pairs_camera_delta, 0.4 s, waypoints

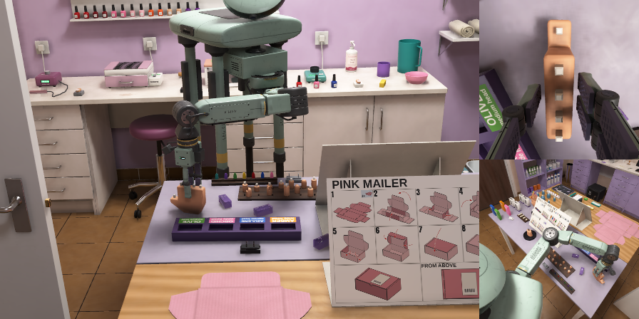R -150 92 1764, 4 93 37, 36 -36 86, 39. Base. Camera 830, -4 -92 -38

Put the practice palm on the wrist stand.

position x=+0 y=+0 z=+0 grip=-38 | base forward=+0 left=+0 turn_left=+0.0
